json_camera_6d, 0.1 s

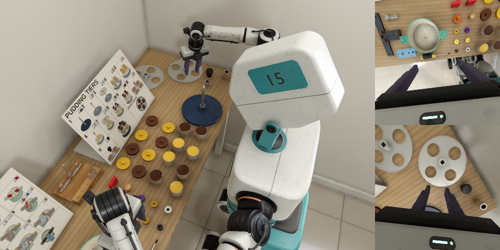R 21 -274 1501, -8 51 85, 93 -28 26, 47. L -162 322 833, -1 60 80, 38 -74 55, 128. Base. Camera 1123, 1 -60 -80
{"right": {"position": [0.021, -0.274, 1.501], "rotation": [-0.370, -0.812, 0.451, 0.925, -0.278, 0.258], "gripper": 0.047}, "left": {"position": [-0.162, 0.322, 0.833], "rotation": [-0.924, -0.310, 0.224, 0.383, -0.740, 0.553], "gripper": 0.128}, "base": [0.000, 0.000, 0.000]}

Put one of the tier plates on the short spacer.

{"right": {"position": [0.014, -0.291, 1.519], "rotation": [-0.439, -0.842, 0.314, 0.888, -0.352, 0.298], "gripper": 0.047}, "left": {"position": [-0.162, 0.322, 0.833], "rotation": [-0.924, -0.310, 0.224, 0.383, -0.740, 0.553], "gripper": 0.128}, "base": [0.000, 0.000, 0.000]}
